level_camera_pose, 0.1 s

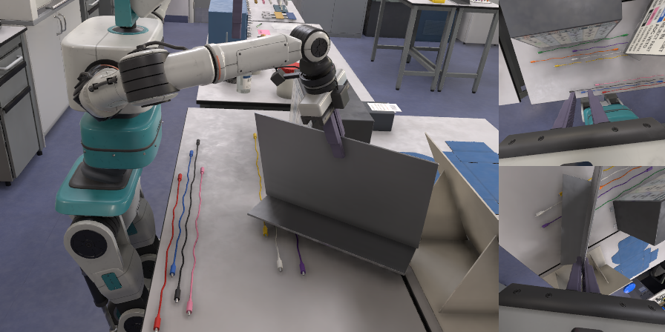R 220 456 912, 38 91 15, 48 -34 81, 4. L -19 325 1370, 0 100 0, 3 0 -100, 30. Base. Camera 1593, 3 48 87, 100 -5 0
R555614478538591515548466581004 L495581592500600500503500400030 B500500500

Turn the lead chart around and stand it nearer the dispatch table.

R557613478541591511559464572000 L495581593
